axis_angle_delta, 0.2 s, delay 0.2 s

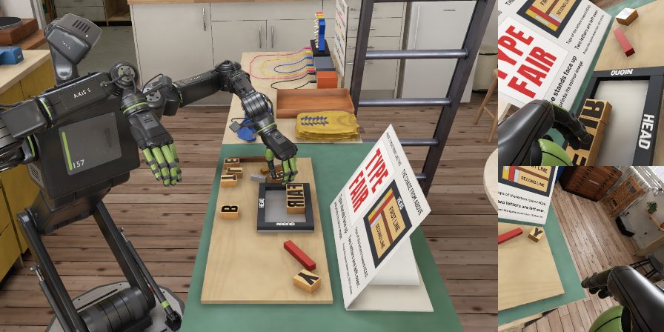R 424 30 265, 0 0 -100, 100 0 0, 96, tips 15 -12 123, 21 106 124, 4 106 125, -13 107 122, -28 104 102. L 411 417 85, 1 2 -100, -100 -8 -1, 27, tips 15 -26 125, 24 -67 125, 6 -68 125, -10 -40 66, -21 -39 59. Base. Camera 1362 -490 828, -68 56 -47, 65 76 -3

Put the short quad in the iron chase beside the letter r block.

right position: 0.0 0.0 0.0; thumb: 0.0 0.0 0.0
left position: -5.9 1.5 0.0; rotation: -0.03 0.02 -1.00 32.2; gripper: 1.9; thumb: 0.1 -0.7 -0.2; index: 0.0 0.4 -0.1; middle: 0.1 0.4 -0.1; ring: 0.0 0.0 -0.1; little: 0.0 0.0 0.0
base: 0.0 0.0 0.0
